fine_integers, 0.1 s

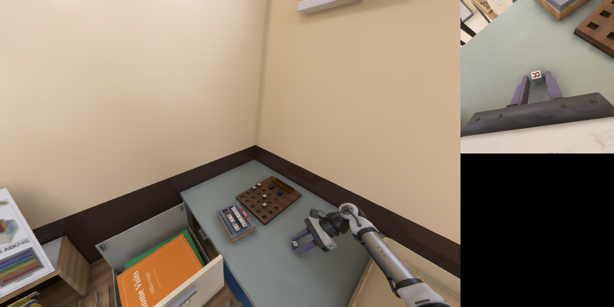R 673 -92 823, -29 65 -71, 91 41 0, 32. Base. Camera 255 32 1427, 82 30 -49, 35 -94 0
67316,-9223,82300,-13227,-20332,-5478,3199,0,0,0

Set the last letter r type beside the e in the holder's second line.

67235,-9029,82598,-13863,-21323,-4787,3199,10,-1,2
